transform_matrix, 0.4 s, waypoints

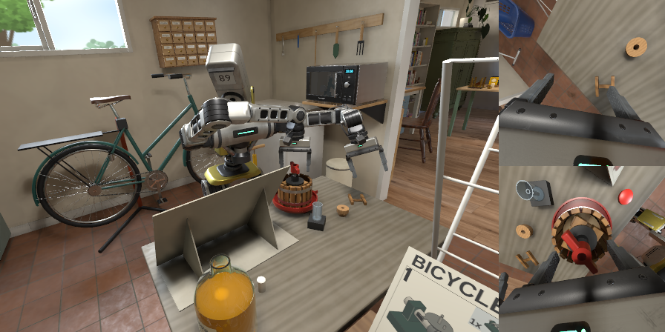R 329 103 173, 1 -1 -100, -64 -77 0, 90. L 477 342 154, 40 12 -91, -73 -56 -39, 100. Base. Camera 1083 -423 570, -84 37 -39, 43 90 -6
right matrix: 0.768 -0.640 0.005 0.329 -0.640 -0.768 -0.006 0.103 0.008 0.001 -1.000 0.173; gripper: 0.090
left matrix: 0.555 -0.728 0.402 0.477 -0.820 -0.560 0.116 0.342 0.141 -0.394 -0.908 0.154; gripper: 0.100
base: 0.000 0.000 0.000

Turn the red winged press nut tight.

right matrix: 0.779 -0.627 -0.001 0.326 -0.626 -0.779 -0.012 0.110 0.007 0.010 -1.000 0.174
